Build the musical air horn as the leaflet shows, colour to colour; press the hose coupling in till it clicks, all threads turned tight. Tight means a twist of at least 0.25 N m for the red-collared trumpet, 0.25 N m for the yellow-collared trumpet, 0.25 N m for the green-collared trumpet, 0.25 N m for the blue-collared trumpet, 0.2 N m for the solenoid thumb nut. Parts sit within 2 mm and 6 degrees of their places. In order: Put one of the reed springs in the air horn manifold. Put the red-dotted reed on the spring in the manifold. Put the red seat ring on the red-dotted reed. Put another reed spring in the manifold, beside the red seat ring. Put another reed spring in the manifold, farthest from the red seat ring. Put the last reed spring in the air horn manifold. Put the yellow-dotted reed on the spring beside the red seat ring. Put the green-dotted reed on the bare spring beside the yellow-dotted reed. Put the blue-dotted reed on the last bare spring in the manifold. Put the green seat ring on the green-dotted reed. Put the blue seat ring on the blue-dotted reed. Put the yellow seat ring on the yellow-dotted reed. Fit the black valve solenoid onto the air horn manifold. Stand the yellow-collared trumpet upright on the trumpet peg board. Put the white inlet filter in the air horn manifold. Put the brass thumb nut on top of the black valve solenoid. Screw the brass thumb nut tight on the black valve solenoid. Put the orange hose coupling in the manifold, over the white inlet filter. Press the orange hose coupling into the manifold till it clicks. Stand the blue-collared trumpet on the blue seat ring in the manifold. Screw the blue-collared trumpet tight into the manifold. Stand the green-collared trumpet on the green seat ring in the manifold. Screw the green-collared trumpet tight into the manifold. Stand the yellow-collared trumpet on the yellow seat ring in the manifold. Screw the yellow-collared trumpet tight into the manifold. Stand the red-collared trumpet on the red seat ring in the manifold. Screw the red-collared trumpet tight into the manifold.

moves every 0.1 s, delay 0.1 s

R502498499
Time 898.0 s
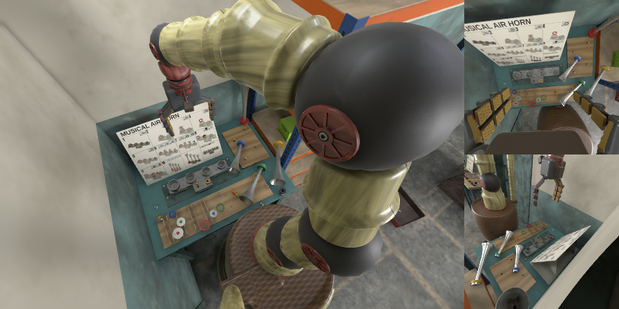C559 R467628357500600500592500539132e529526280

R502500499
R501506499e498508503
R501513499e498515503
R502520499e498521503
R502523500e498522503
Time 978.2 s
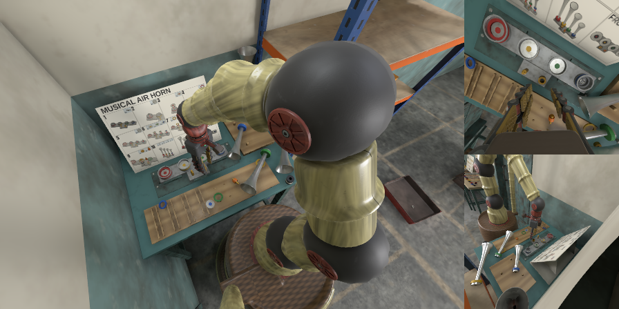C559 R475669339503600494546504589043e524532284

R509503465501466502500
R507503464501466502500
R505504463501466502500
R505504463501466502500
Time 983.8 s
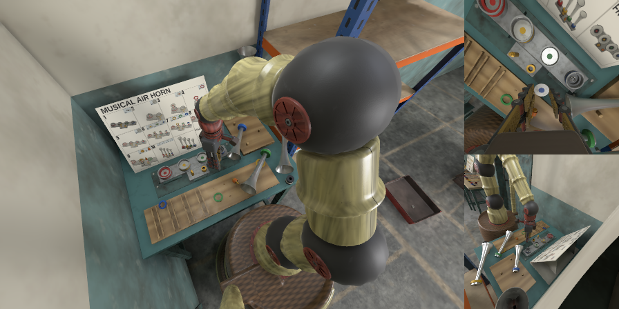C559 R486672348503599490538508592034e526532287

R506495538500527496500
R505497528500521497500
R504500519501515498500
R502502513501511498500
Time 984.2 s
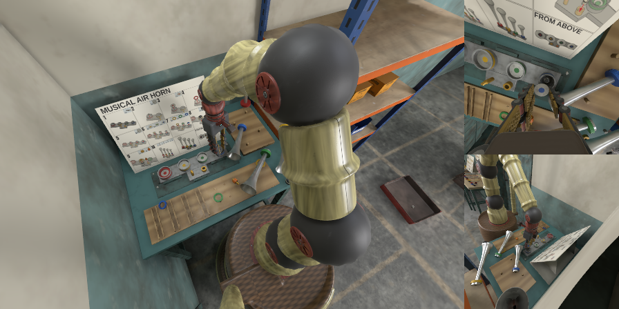C559 R488670362504599488569506572034e522535298

R502505507
R501508504500502500500
R501506501
R501501500501500500500
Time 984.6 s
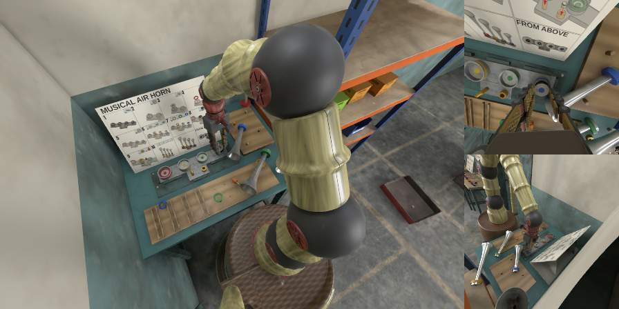C559 R488673365505599487575505567034e521537302

hold
hold
hold
hold
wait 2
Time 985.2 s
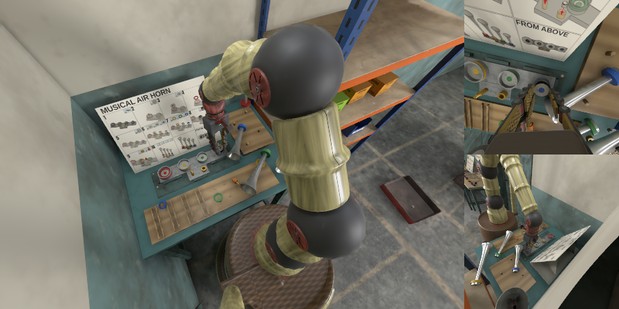C559 R488674365505599488574504567034e521537303

hold
R502501498
R502503498
R502502498
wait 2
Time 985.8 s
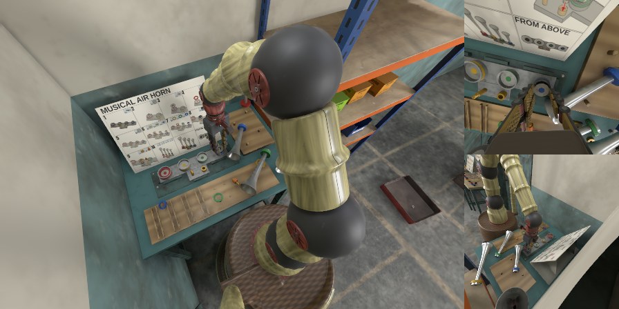C559 R488675365505599488574504567034e521537303

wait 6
R501498500500500500510
hold
hold
R501499499
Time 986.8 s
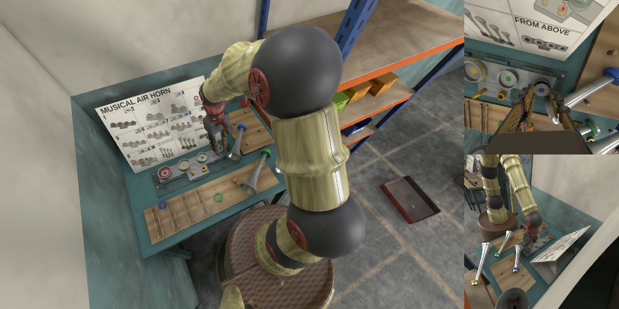C559 R488675365505599488574504567035e521537303

hold
hold
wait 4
R501488498500500500504
R501478494
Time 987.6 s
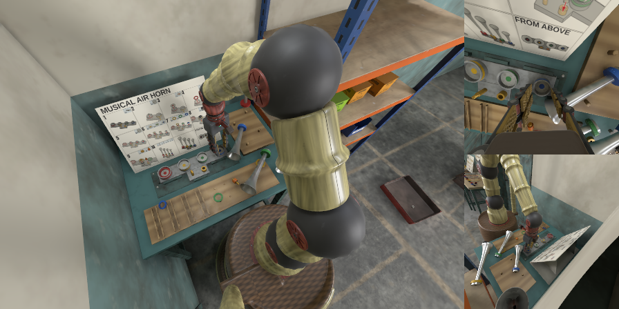C559 R488675365505599488574504567044e521537303

R500476477
R500482458500498500500
R500489446501497500500
R500494444501497500500
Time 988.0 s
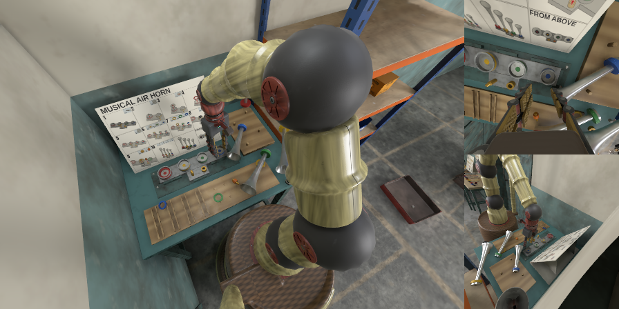C559 R488667356505599489574504567046e524533292

R500498443500498500500
R499500444499498501500
R499502444499497501500
R500506447
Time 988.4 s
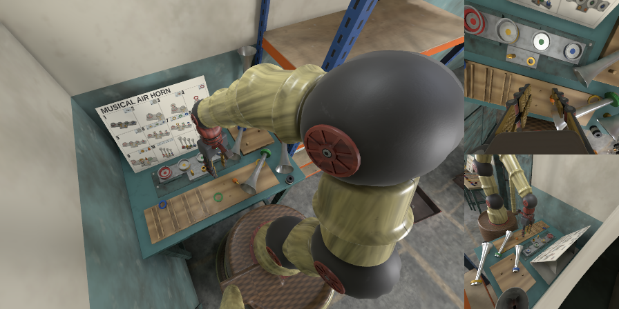C559 R487666333506599491571502570048e532530277

R500515458499498500500
R500524471
R500526485499499500500
R501522494
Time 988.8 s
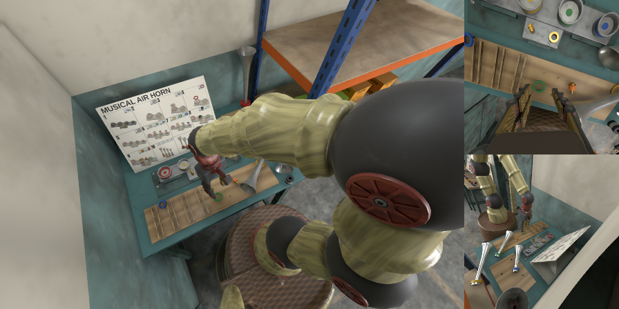C558 R487672316506599492569502572048e535530271

R501512499
hold
hold
hold
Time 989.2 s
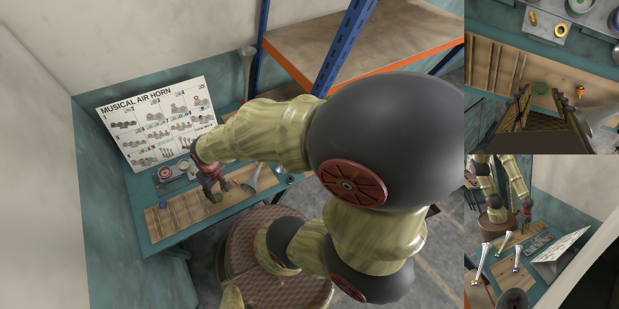C559 R487679315506599491569502573048e532531274

R501499499
hold
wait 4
R501503499
R502508498
